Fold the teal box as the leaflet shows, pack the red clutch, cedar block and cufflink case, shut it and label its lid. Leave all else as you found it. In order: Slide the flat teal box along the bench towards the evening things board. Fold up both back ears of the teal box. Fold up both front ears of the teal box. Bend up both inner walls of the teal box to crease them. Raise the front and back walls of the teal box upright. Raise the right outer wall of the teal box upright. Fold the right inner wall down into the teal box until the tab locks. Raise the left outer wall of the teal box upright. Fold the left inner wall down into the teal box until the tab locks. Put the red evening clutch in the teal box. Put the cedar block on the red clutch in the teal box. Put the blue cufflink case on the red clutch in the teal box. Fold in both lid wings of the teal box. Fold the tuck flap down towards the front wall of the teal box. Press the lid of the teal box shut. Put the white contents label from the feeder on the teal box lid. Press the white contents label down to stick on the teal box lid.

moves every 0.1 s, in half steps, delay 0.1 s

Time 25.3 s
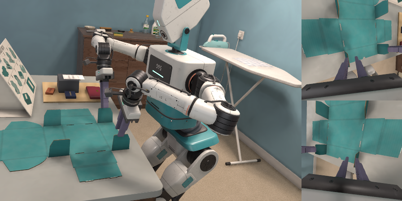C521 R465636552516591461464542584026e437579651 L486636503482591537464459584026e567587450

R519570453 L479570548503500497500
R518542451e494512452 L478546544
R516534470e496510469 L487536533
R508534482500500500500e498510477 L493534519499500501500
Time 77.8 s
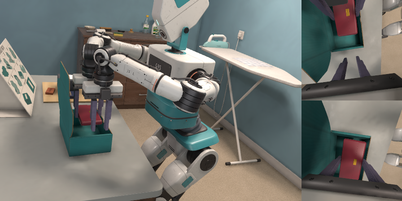C521 R452635519500600501591499541085e449571593 L470625480500600500591500541036e540575457

R496580493
R497554500
R499532501
R499520501
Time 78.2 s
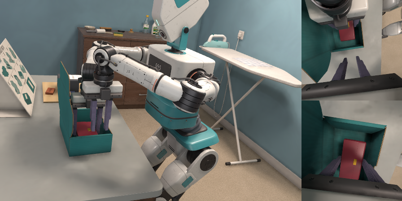C521 R452652515500600500591500541085e449580590 L470625480500600500591500541036e540575457

R499510501
R500504500500500500510
R500502500
hold
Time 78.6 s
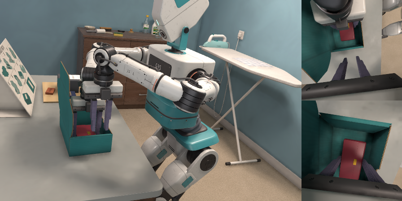C521 R452654515500600500591500541085e449582590 L470625480500600500591500541036e540575457

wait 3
R500500500
hold
hold
R500454500
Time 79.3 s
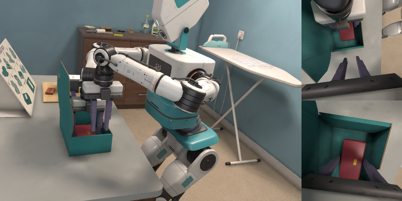C521 R452655515500600500591500541095e449582590 L470625480500600500591500541036e540575457

R498408504
R495396521
R492412542500496500500
R485442570500484500500
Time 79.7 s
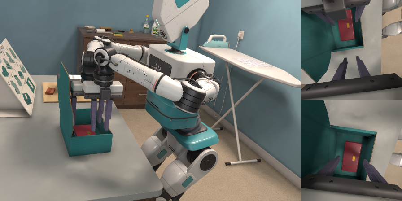C521 R451637519500600500591501541095e449574593 L470625480500600501591500541036e540575457

R480472594501472499500
R469492603501466499500
R459500601501464499500
R450502597501464499500
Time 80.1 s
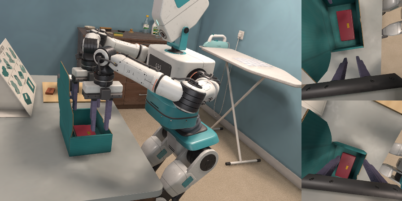C521 R446631539499600499580501559095e441570611 L470625480500600501591500541036e540575457

R442502590501464499500
R436502587503464500500e490506582
R432500586503464500500e496504576
R432500583501464499500e500506575
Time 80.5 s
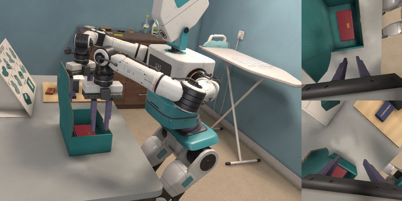C521 R433631559500600499561501579095e437572631 L470625480500600501591500541036e540575457

R432502583501466499497e503512572
R432500586501466501500
R432500586501464501500
R432500583501464501500
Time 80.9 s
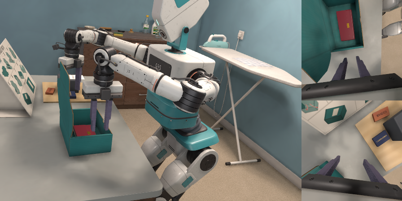C521 R418631577500600499538501593092e437574648 L470625480500600501591500541036e540575457

R432500583503464500500
R432500583503464500500
R432500583500464500500
R431500584500464500500
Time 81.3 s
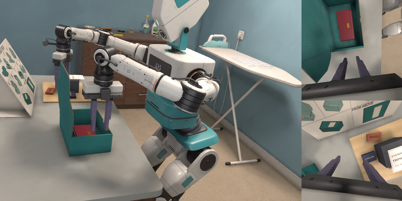C521 R403631596501600500511500599092e440577659 L470625480500600501591500541036e540575457

R431502584501466501500
R432504583501474501500
R435512580501482501500e506496513
R446540565501490501500e502510509
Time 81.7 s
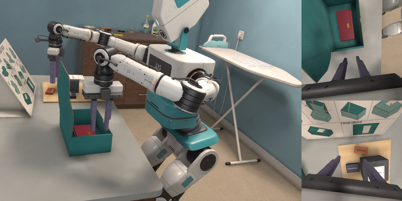C521 R388632614501600499489501599092e442578664 L470625480500600500591500541036e540575457

R461566546e502522509
R479568524
R494548508
R500526500
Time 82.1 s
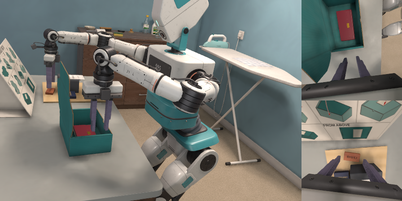C521 R381644623501600500486500599092e442582666 L470625480500600500591500541036e540575457

R500512500
hold
hold
hold
R500510500
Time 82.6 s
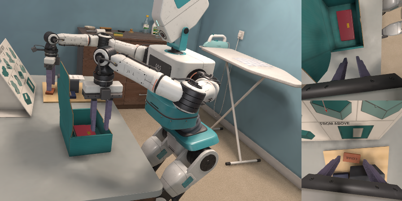C521 R381647623500600500487500599092e442583666 L470625480500600500591500541036e540575457

R499518501500498500500
R499524501
R499522499
R500518500
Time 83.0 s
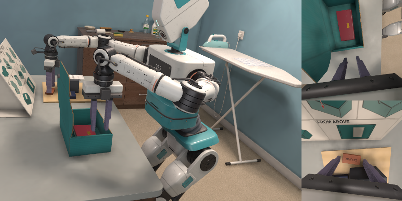C521 R380650623500600500486500599092e442584666 L470625480500600500591500541036e540575457

R500512500
R500508500
hold
hold
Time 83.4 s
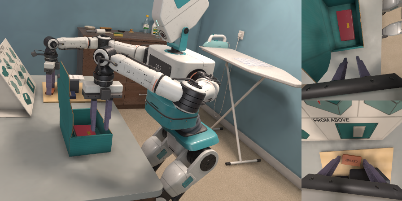C521 R380653623500600500486500599092e442585666 L470625480500600500591500541036e540575457

R500498500500500500478
hold
hold
hold
hold
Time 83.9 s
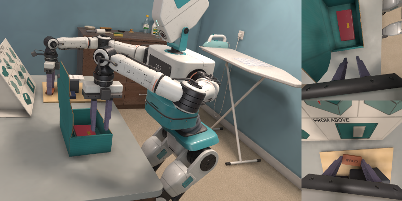C521 R380653623500600500486500599074e442585666 L470625480500600500591500541036e540575457

hold
R500498500500500500493
R500490500
R500476500500500500504
R500454500
R500444500
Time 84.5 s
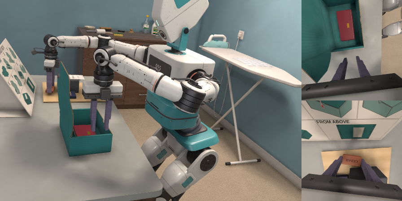C521 R380649623500600500486500599074e442584666 L470625480500600500591500541036e540575457

R500462500
R500486500
hold
hold
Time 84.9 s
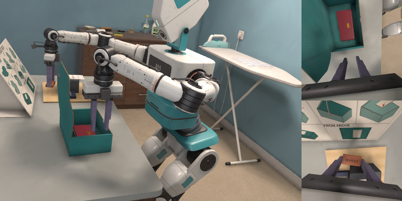C521 R380642623500600500486500599074e442582666 L470625480500600500591500541036e540575457

hold
R500502500
hold
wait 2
R508456490
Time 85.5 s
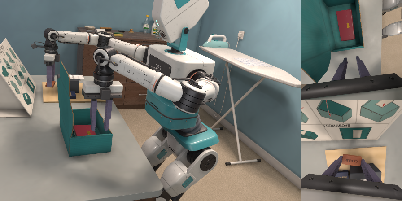C521 R380642623500600500486500599074e442582666 L470625480500600500591500541036e540575457

R515418475
R534426448500496500500
R549462423500494500500
R557488411500492500500
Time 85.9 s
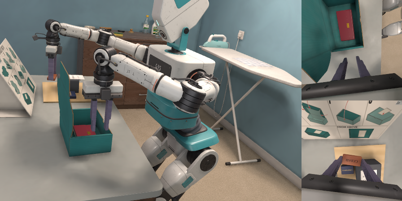C521 R386629615500600500484500599074e442578664 L470625480500600500591500541036e540575457

R560496408499492499500
R560500408499490499500
R560500408499490499500e488492460
R560500408499492499500e488490454
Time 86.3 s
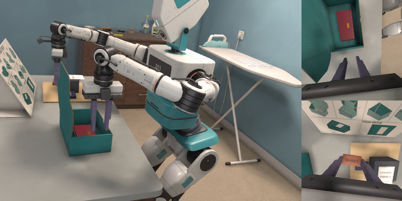C521 R399629595500600500477500597074e439577658 L470625480500600500591500541036e540575457

R560500408500492500500e489490446
R560502408500492500500e490492441 L500502500
R559500407499492499500
R559500407499492499500
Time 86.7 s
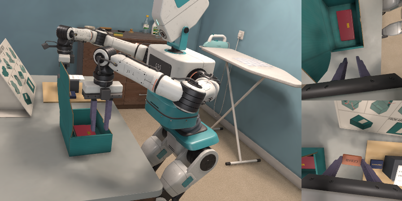C521 R412629574500600501472499596074e437574646 L470625480500600500591500541036e540575457

R560500408500490500500
R560500408499490501500
R560500408497492500500
R560500408499492499500
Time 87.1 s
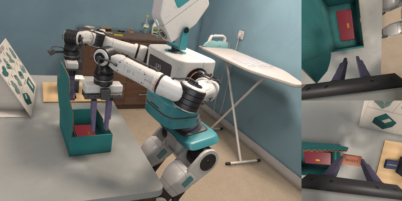C521 R425629554500600500465499594074e437573629 L470625480500600500591500541036e540575457

R559500407500492500500
R559500407499492501500
R560500408499494501500
R560500408
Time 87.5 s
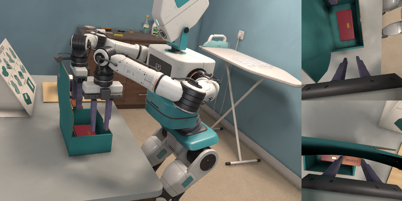C521 R438629533500600500460499591074e441572610 L470625480500600500591500541036e540575457

R560500408
R557510411
R554526416
R540558434
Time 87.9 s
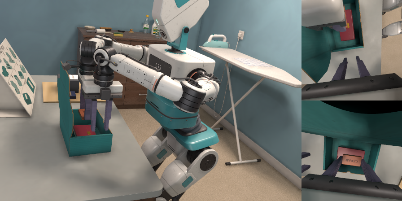C521 R452630514500600501459499591074e451572590 L470625480500600500591500541036e540575457

R528580456
R512574478
R502552493
R500532500
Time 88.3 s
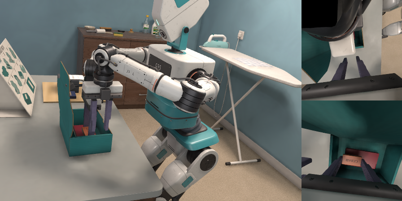C521 R457645505500600500459499591074e458580580 L470625480500600500591500541036e540575457

R499520501
R499510501
R500506500499500499511
hold
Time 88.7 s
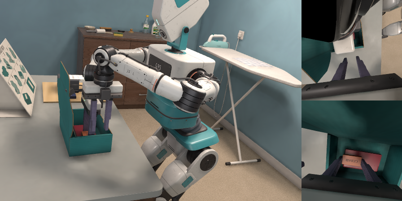C521 R456649505500600500459500591074e457582580 L470625480500600500591500541036e540575457

hold
hold
hold
hold
R498458504500504500500
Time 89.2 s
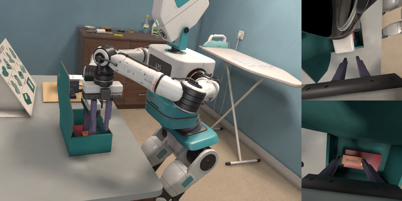C521 R457649505500600500459500591085e457583581 L470625480500600500591500541036e540575457

R495418512500512500500
R485416535500522500500
R476436557501532499500
R466462576501536499500e452472573
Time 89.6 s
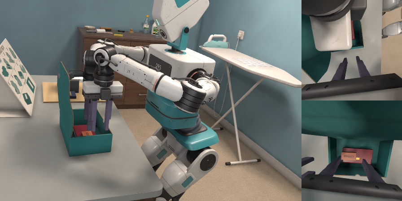C521 R454635511500600499471501596085e455576584 L470625480500600501591500541036e540575457

R464484586500536500500e449480584
R463496590500536500500
R461500591501536499497
R461500591501536499500
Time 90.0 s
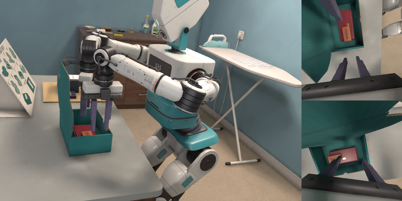C521 R446631529500600499498501600085e444571602 L470625480500600501591500541036e540575457

R463502590501536499495
R463502590501536499500
R463500590501536499497
R461500591503536500500
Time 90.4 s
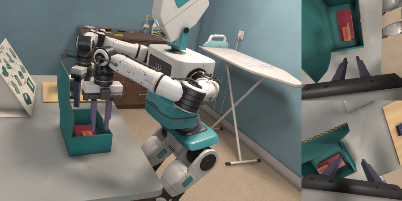C521 R438631549500600499526501597077e438572622 L470625480500600501591500541036e540575457

R461500591503536500500
R461500589501536499500
R461500589501536499495
R463500590501536499500e513500580
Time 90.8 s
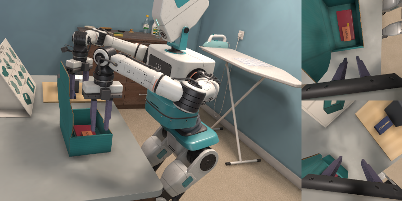C521 R431631567500600500549501587077e437573642 L470625480500600501591500541036e540575457

R463500590500536500500
R463500590500536500500
R463500590503536500500
R463500590503536500500
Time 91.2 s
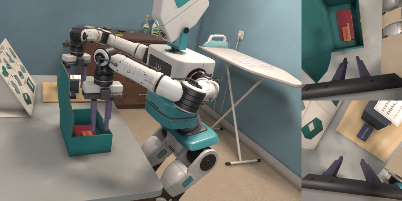C521 R421631590500600499573500568072e440574660 L470625480500600501591500541036e540575457

R461500589500536500500
R460504590500536500500
R462514586501534501500
R471542569503526500500
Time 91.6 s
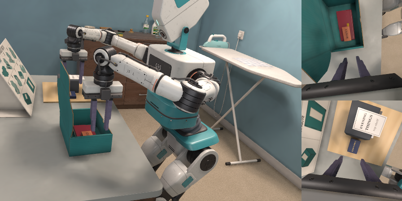C521 R413632609500600499589500545072e447577674 L470625480500600501591500541036e540575457

R479564548501516499500
R490562525500508500500e512514519
R497544508e507508510
R500524500e501502501
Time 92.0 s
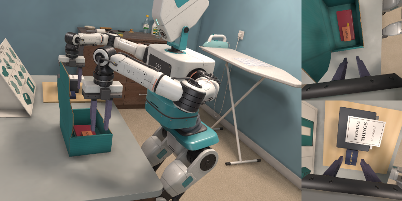C521 R409644618500600500594500535072e451582681 L470625480500600500591500541036e540574457

R500512500
hold
hold
hold
R500510497500498500500
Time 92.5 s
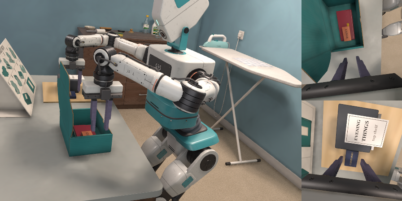C521 R409646619500600500594500535072e451582681 L470625480500600500591500541036e540575457

R500520494
R500526497
R500526500
R500520500
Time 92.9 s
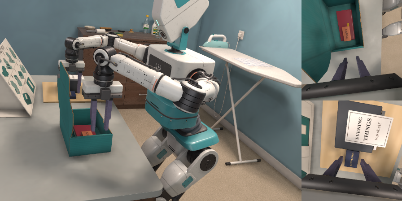C521 R409650618500600500593500536072e450583681 L470625480500600500591500541036e540575457

R500514500
hold
hold
R500500500500500500477
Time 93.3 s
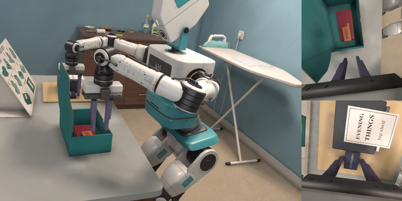C521 R409653618500600500593500536072e450584681 L470625480500600500591500541036e540575457

hold
hold
hold
hold
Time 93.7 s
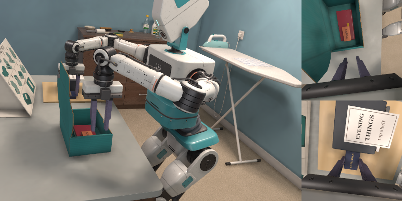C521 R409653618500600500593500536054e450584681 L470625480500600500591500541036e540575457

hold
R500498500500500500493
R500488500
R500474500
R500456500
R500444500
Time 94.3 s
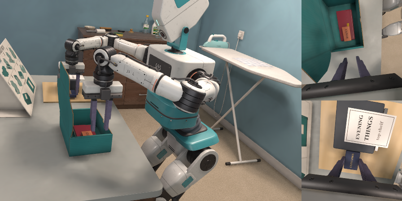C521 R409650618500600500593500536054e450583681 L470625480500600500591500541036e540575457

R500460500
R500486500
hold
hold
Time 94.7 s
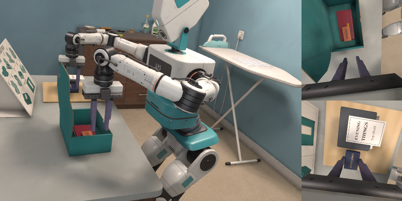C521 R409642618500600500593500536054e450581680 L470625480500600500591500541036e540575457

R505458490
R510420475
R523428447500498500500
R534462421e473472449
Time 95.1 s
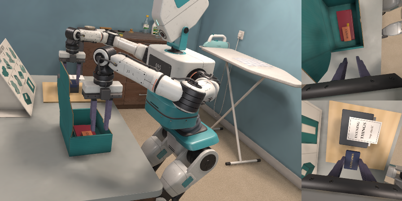C521 R410634615500600500593500536054e449579678 L470625480500600500591500541036e540575457

R539486406
R542496400500498500500
R542500400
R540500402
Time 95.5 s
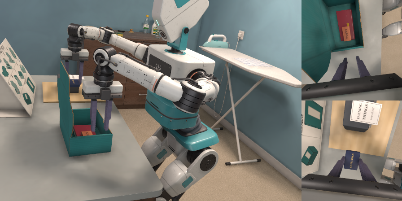C521 R418628596500600501593500537054e443574665 L470625480500600500591500541036e540575457

R540500402497498500500
R540500402e484484420
R540500402500498500500e489482413
R542500403500498500500e495484411
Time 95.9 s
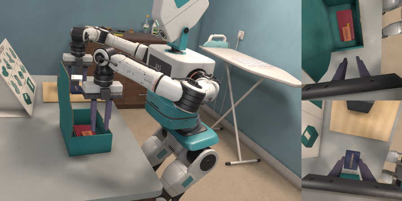C521 R427629574500600500592500538054e438571648 L470625480500600500591500541036e540575457

R542500403e499494409
R540498402499498501500e506494408
R540500402e512496409
R540502402e519496408
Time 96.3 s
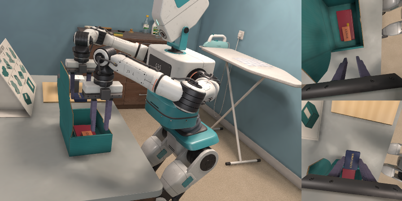C521 R436629552500600501592499540054e438569626 L470625480500600500591500541036e540575457

R539512403497498500500e523502409
R537528410
R528556432499498501500
R518580457
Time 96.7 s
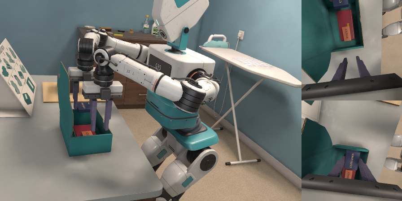C521 R445632531500600501591499540054e443570606 L470625480500600500591500541036e540575457

R507574481
R502550496
R500530500
R500520500
